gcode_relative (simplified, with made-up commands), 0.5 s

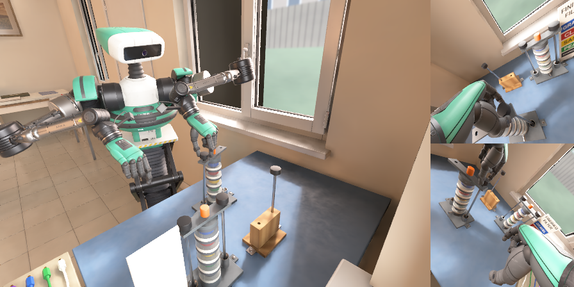R 454 -74 214, 1 0 -100, 76 64 1, 49, tips 15 3 124, 15 90 125, 6 44 75, -10 40 66, -22 39 59. L 471 145 252, -1 -2 -100, -82 -56 2, 14, tips 15 -26 124, 15 -67 125, 7 -43 69, -10 -41 61, -21 -40 56. Base. Camera 1095 -56 583, -85 33 -41, 38 92 -5

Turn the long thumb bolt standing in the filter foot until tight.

T2 G91 G1 X0.2 Y-0.3 Z1.5 A0.4 B-1.4 C-56.4 S0.0
T2 M100 (middle) 0.1 -1.1 -5.4
T2 M100 (ring) -0.9 -0.8 -3.5
T2 M100 (little) -0.8 -0.4 -3.4
